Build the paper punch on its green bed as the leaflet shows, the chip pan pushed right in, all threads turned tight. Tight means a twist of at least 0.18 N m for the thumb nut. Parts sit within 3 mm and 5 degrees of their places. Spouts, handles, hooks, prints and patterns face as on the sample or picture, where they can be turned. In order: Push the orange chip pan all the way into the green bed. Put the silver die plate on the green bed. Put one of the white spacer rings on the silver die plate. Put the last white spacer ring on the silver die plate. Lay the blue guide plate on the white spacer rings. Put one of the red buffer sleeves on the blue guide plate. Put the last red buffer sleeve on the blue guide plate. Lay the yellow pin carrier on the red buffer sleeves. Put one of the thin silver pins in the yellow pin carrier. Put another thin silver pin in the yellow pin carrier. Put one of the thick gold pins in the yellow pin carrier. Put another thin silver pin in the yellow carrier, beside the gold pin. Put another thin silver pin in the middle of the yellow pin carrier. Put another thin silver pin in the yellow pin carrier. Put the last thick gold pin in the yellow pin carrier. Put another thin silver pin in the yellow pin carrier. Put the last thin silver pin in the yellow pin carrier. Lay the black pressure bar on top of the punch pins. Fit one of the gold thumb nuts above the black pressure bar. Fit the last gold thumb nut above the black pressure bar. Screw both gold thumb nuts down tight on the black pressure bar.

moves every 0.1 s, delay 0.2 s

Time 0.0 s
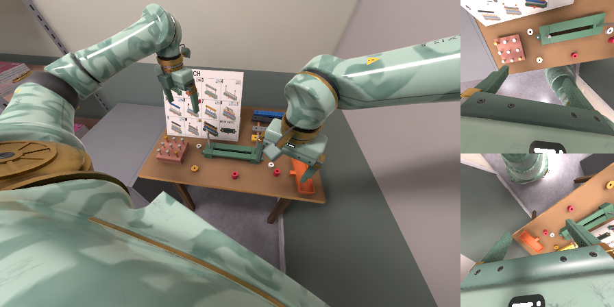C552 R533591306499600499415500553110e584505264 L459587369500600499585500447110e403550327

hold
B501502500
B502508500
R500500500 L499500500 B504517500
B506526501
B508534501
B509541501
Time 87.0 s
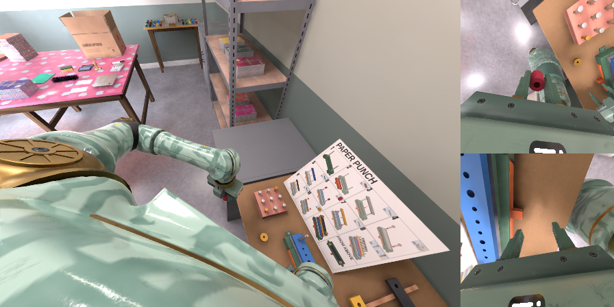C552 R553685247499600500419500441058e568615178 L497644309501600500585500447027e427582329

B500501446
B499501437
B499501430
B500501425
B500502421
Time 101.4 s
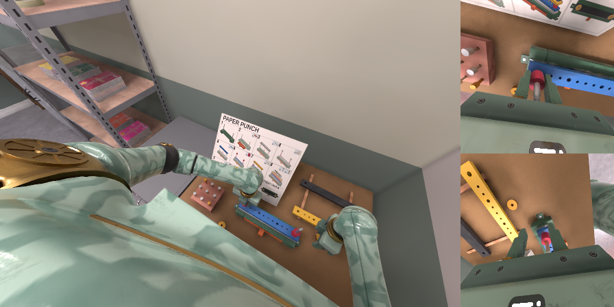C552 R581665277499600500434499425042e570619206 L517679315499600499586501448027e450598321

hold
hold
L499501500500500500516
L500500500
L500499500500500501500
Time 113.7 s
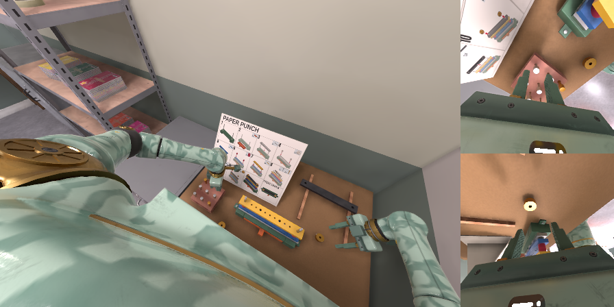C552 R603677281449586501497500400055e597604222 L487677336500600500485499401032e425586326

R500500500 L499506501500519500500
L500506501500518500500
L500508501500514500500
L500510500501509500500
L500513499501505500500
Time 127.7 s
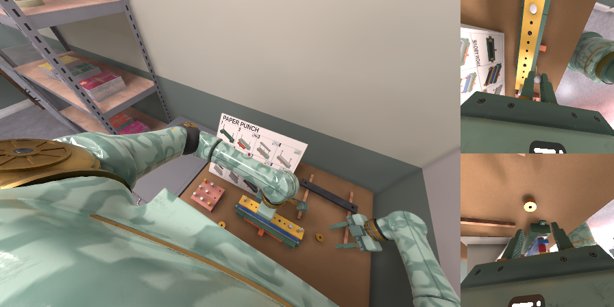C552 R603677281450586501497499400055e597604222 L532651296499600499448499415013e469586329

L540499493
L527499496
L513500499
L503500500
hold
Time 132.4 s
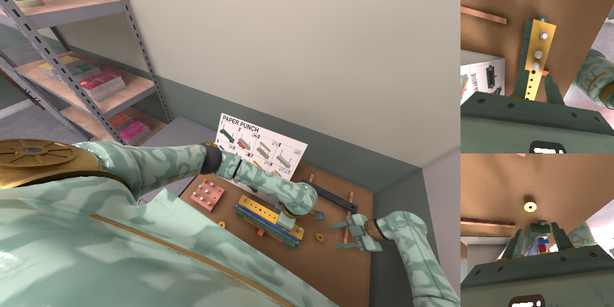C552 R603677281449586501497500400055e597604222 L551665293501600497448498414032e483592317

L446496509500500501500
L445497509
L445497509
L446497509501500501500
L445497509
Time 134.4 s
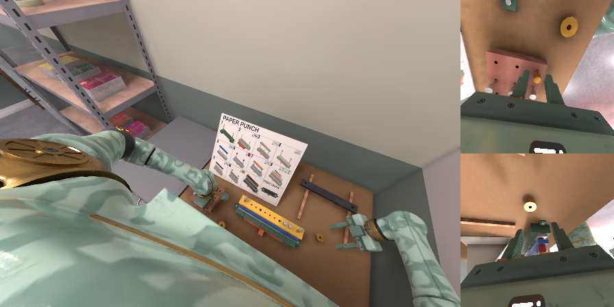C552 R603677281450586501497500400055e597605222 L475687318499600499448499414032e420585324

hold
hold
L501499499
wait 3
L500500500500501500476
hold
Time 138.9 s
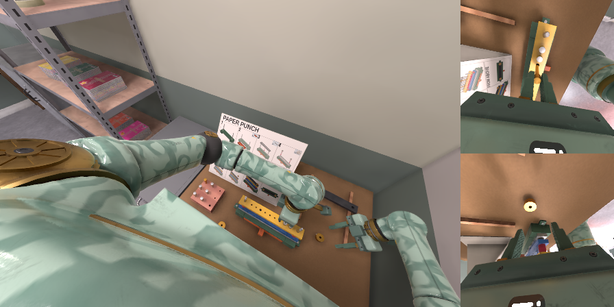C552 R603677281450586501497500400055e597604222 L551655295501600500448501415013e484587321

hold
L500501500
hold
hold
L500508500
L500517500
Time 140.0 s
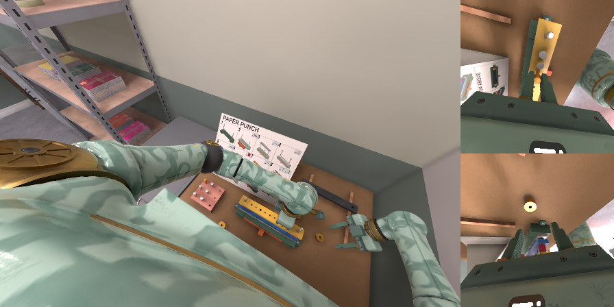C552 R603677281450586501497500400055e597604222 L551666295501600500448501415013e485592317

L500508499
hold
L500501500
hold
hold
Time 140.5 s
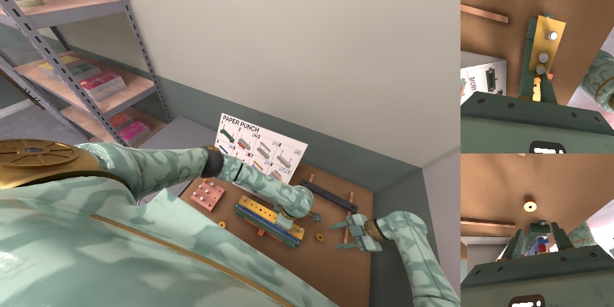C552 R603677282450586501497500400055e597605222 L552671295501600500448501415013e485594315

L499501500501500500516
hold
L499501499
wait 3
L498490500
L495479502499500500503
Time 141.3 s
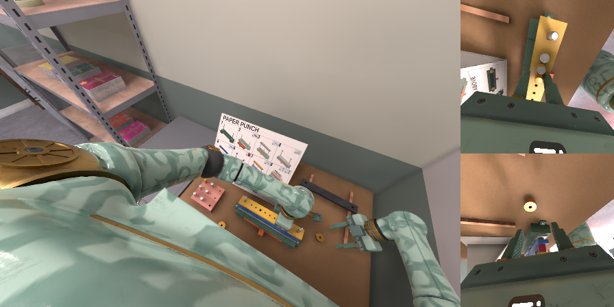C552 R603677281449586501497500400055e597604222 L552671295501600501448502415029e485594315

L486470509
L475468515
L467468521
L462472524
L459479526
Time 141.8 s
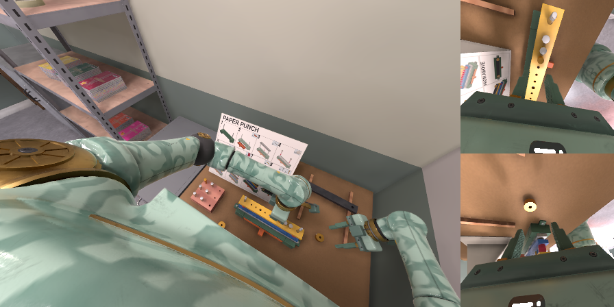C552 R603677282449586501497500400055e597604222 L544659299502600500448501415032e479590322

L457487528
L456498528
L456508528
L457516526
L460520525500500501500
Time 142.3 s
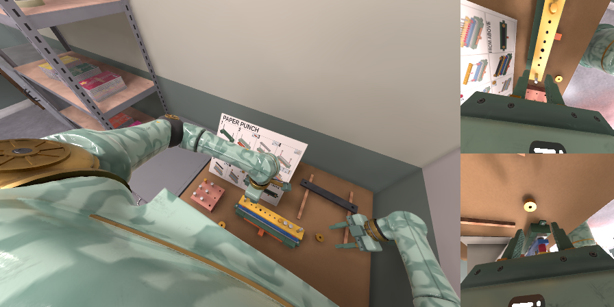C552 R603677281449586501497500400055e597604222 L523652313502600500448501415032e457582334

L461522525
L460523525
L459523525499500501500
L460523525
L460523526
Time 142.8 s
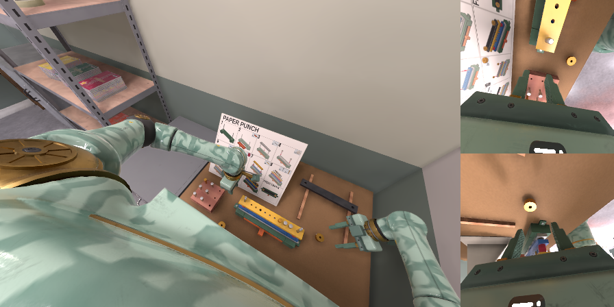C552 R603677281449586501497500400055e597604222 L501663326501600500448500415032e436582332

L461522525
L462522524
L466523522
L478524513
L492524505
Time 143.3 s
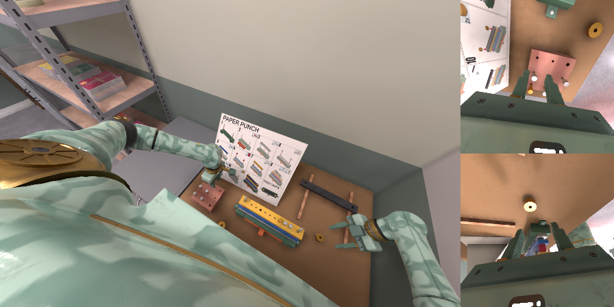C552 R603677281449586501497500400055e597604222 L483674338500600499448499415032e423580329

L499521500
L501517499
L500510499
hold
hold
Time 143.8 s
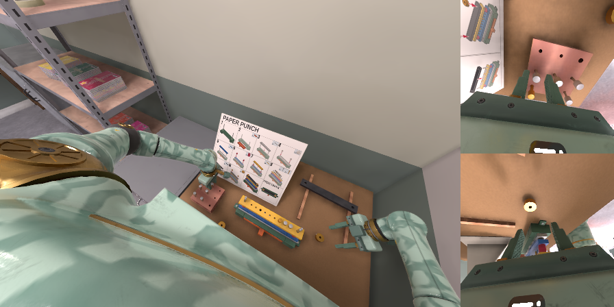C552 R603677281450586501497500400055e597604222 L477686342500600499448499415032e424584327

hold
L500499500500500500476
hold
hold
hold
hold
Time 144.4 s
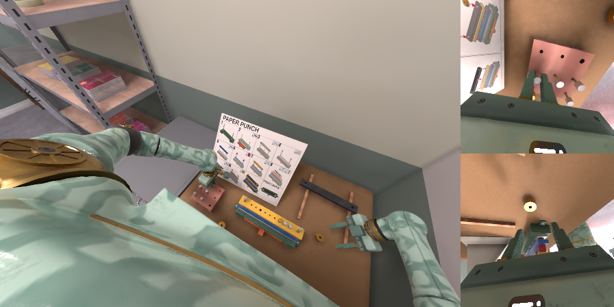C552 R603677281450586501497499400055e597604222 L477686342500600499448499415014e424585326

L499500498500500501494
hold
hold
L499488499
L499473498
L501458497
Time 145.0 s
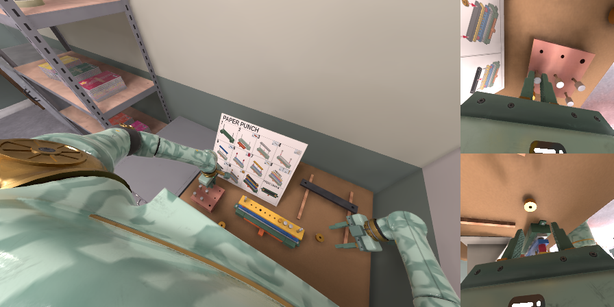C552 R603677281449586501497499400055e597604222 L477686342500600500448500415013e424585326

L505452493
L515454485
L526461474
L534472466
L538479462
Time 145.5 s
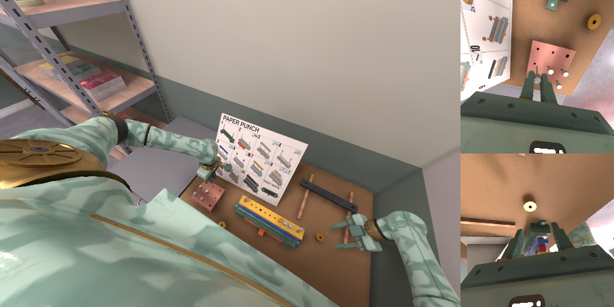C552 R603677282450586501497500400055e597604222 L480667339500600499448499415013e418576329

L539483462
L539484462e536508508
L541485463
L544487466
L547489468499499500500
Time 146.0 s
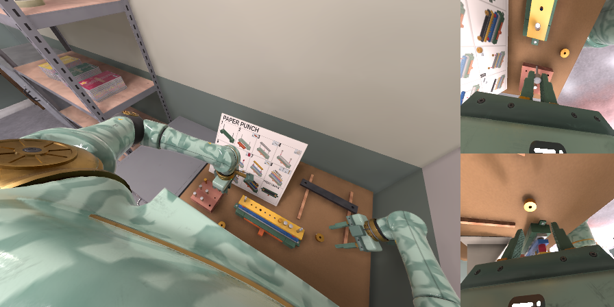C552 R603677282450586501497499400055e597604222 L499655320499600499448499415013e431579333

L548492472
L550495476500500499500
L552497479
L552498481
L548499483
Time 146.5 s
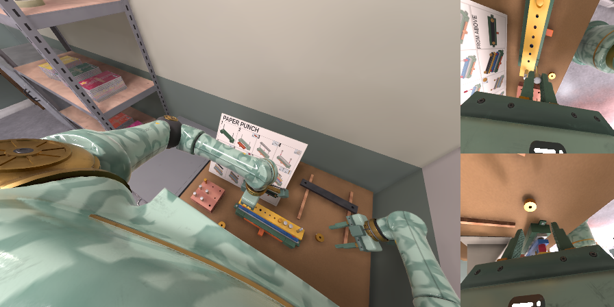C552 R603677281450586501497499400055e597604222 L521651306499600499449498414013e458583333

L538499487
L526499492
L512500497
L503500499
hold
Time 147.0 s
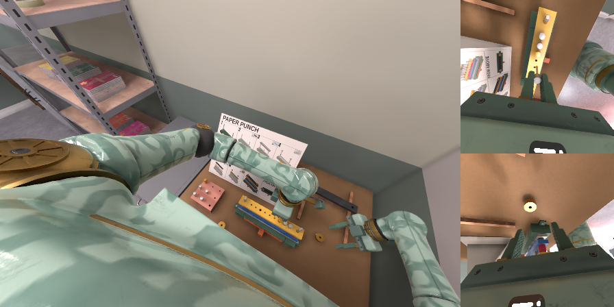C552 R603677282450586501497500400055e597605222 L545650297499600499448499414013e480584326

hold
hold
L499505501500500501500
L499511502500500502500
L499512501
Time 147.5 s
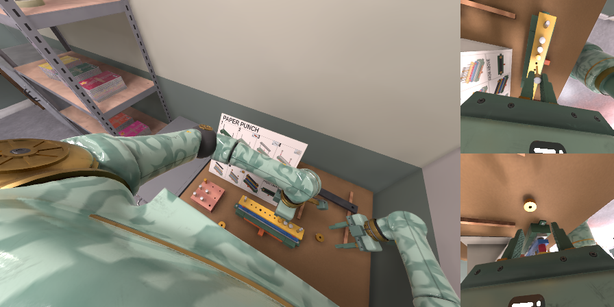C552 R603677282449586501497500400055e597604222 L547650297500600499448499414013e481585325

L500509500
L500507500
L499507500
L499507500
L500507500
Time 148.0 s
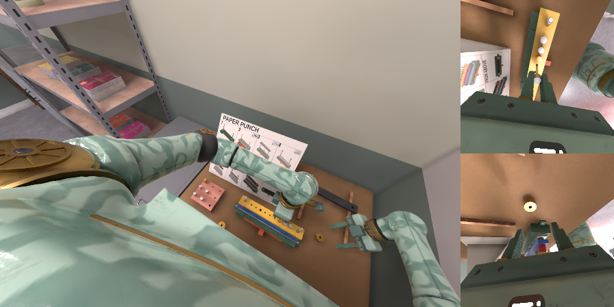C552 R603677282450586501497500400055e597604222 L547656297498600499448498414013e481587324

hold
hold
hold
L499509500501501500500
L499517499
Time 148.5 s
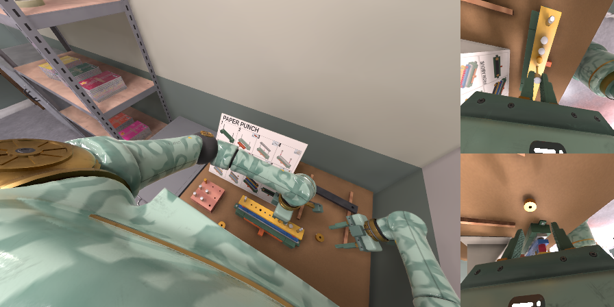C552 R603677282449586501497500400055e597604222 L547658297498600499448498414013e481588322

L499522499
L500521499
L500517499
L500511500
L499509500
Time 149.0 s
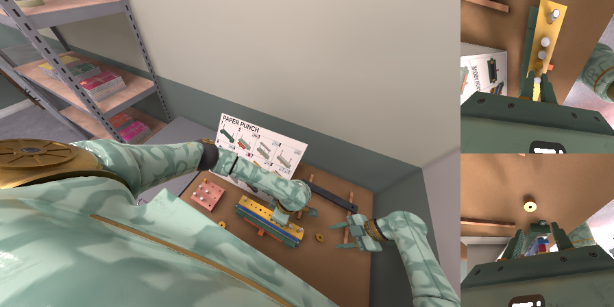C552 R603677281450586501497500400055e597604222 L547667297498600500448499415013e481592319

L499508500
L499505500
hold
hold
L500500500500500500500
hold
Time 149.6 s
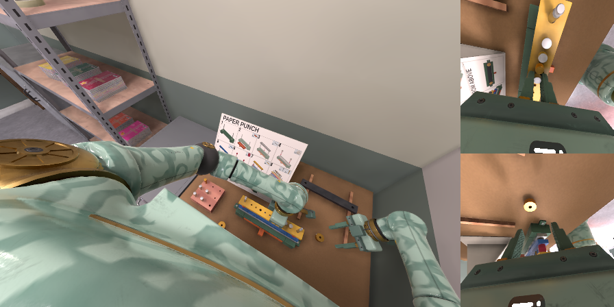C552 R603677281450586501497500400055e597604222 L547671297499600500448499415013e481594317

hold
hold
L500500500500500500516
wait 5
L498488500
L494476502500500501503
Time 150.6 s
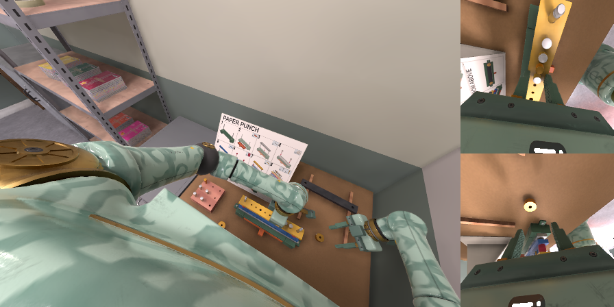C552 R603677282450586501497500400055e597604222 L547671297499600500448499415029e481594317

L483469508
L471467514
L461468519
L456471521500500500500
L454482521
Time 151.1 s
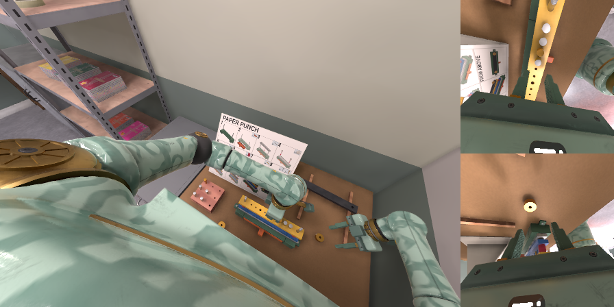C552 R603677282449586501497500400055e597604222 L540660300498600500448499415032e475589325

L452492522
L451506522
L452516522
L453522522
L454524522
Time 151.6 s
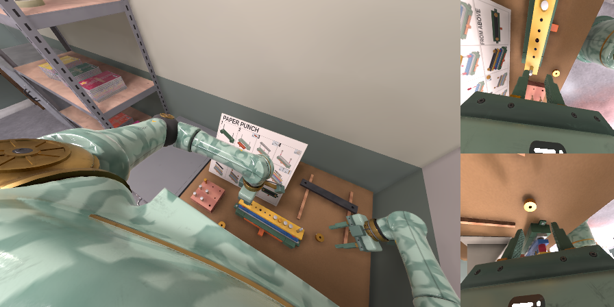C552 R603677282449586501497500400055e597604222 L517652311499600500448499415032e450582334

L455525521
L455525521
L456525521
L456525521
L456525520
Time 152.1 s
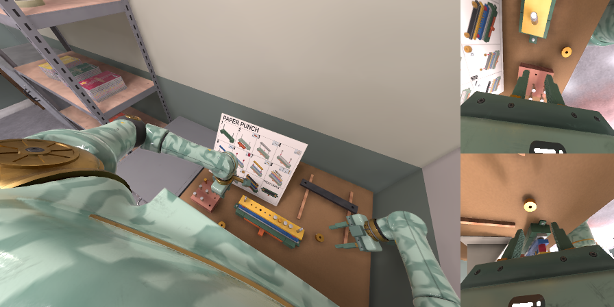C552 R603677281449586501497500400055e597604222 L492665323498600500448499415032e428581331

L460524518500499499500
L474525512
L488526506
L497524501
L500518500
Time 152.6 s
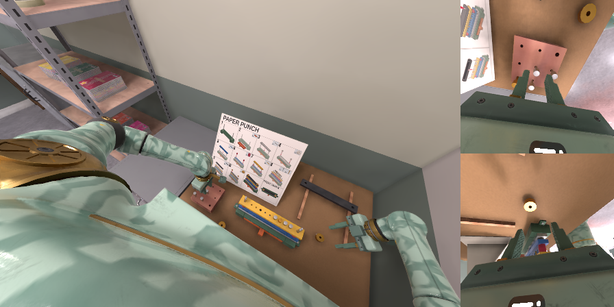C552 R603677281450586501497500400055e597604222 L472678332499600499448499414032e416579326

L500510499
hold
hold
hold
L500500500500500500476
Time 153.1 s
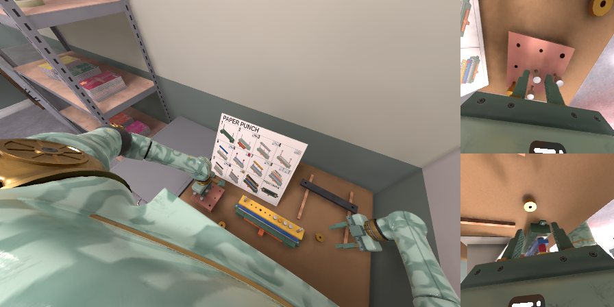C552 R603677281450586501497500400055e597604222 L471687332499600499448499414032e418583325

hold
hold
hold
hold
L500500499500501500494
hold
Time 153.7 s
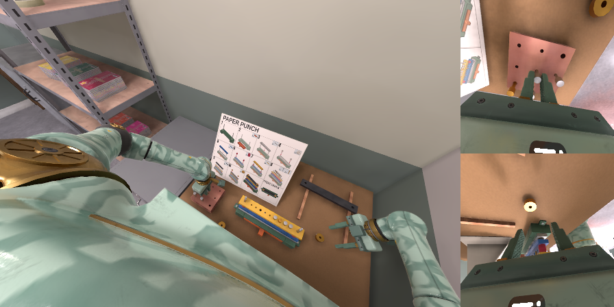C552 R603677281450586501497499400055e597604222 L471686333499600500448499414013e418583325

hold
L499488499
L500475499
L501461498
L504453496
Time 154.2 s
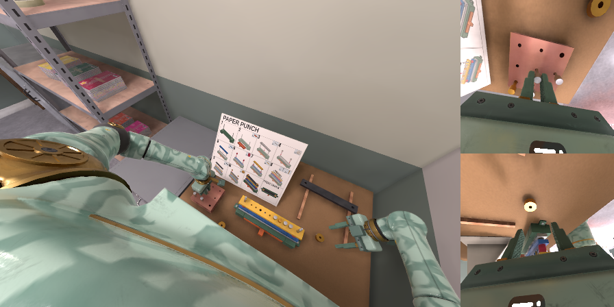C552 R603677281449586501497499400055e597604222 L471685332499600500447500415013e418582325

L514454489
L525461481
L534471474500499501500
L539478470
L542482467e536512511
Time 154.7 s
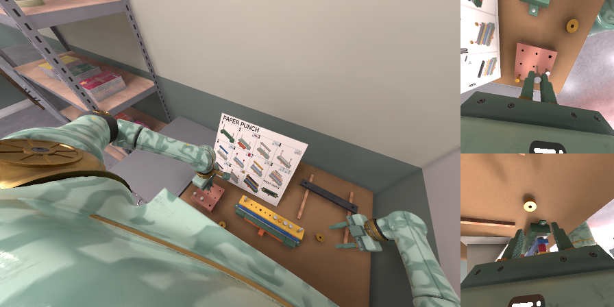C552 R603677282450586501497500400055e597604222 L479662327499600500448500415013e414574328

L542484468e540511511
L544485471
L545487474
L548490476
L550492480
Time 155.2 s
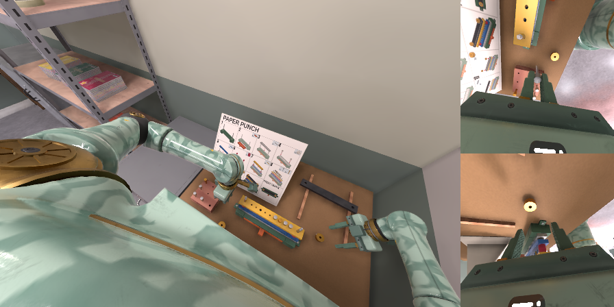C552 R603677281450586501497500400055e597604222 L501653311499600500448499414013e432580333

L552494483
L552497487
L551498490
L547499491
L537499493
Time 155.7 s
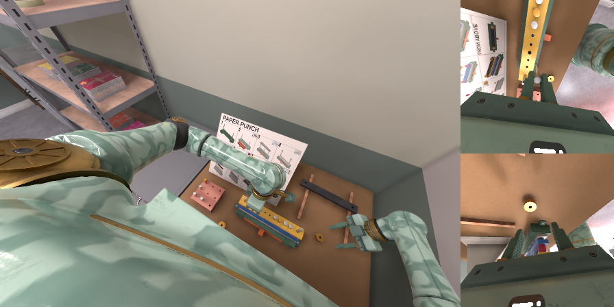C552 R603677281450586501497499400055e597605222 L525650303498600500448499414013e461584332

L525499496
L512499499
L503500500500500499500
hold
hold
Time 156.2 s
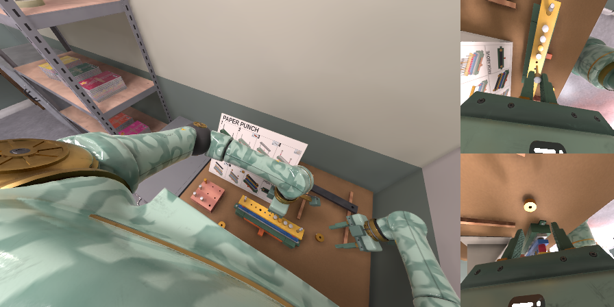C552 R603677282450586501497500400055e597604222 L542650300498600500448499414013e477584328

hold
L499505500
L499511501499500501500
L499512501
L500509500
L500507499
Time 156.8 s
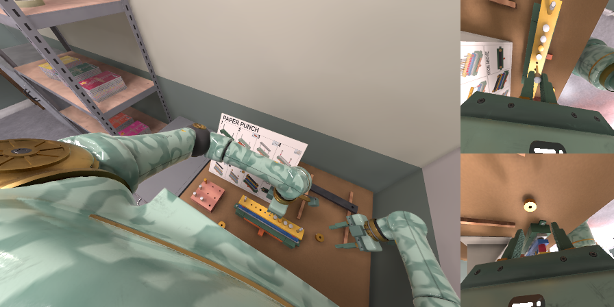C552 R603677282449586501497500400055e597604222 L542652300499600500448499414013e476585327

L500507500
L500507500
L499507500
hold
L500501500
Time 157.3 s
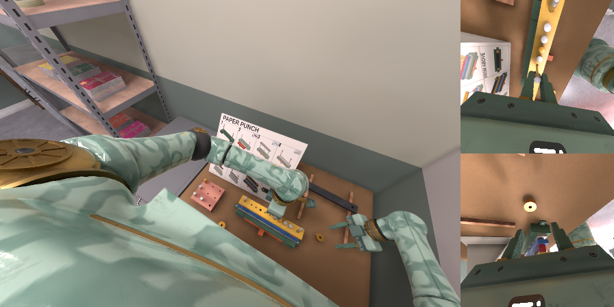C552 R603677282450586501497500400055e597604222 L542657300498600499448498414013e476588325

L500500500
hold
L499501500
L499508499
L500516499
L500521499
